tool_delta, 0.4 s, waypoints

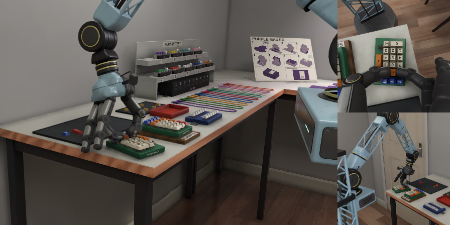R -102 310 968, 31 92 -23, -69 5 -72, 10, tips 0 -19 158, 30 110 168, 0 15 160, -30 110 168. Camera 340, 1 24 97, 100 -4 0

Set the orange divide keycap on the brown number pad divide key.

R498499503500499500490t500502499i500500500m500497499r500499500
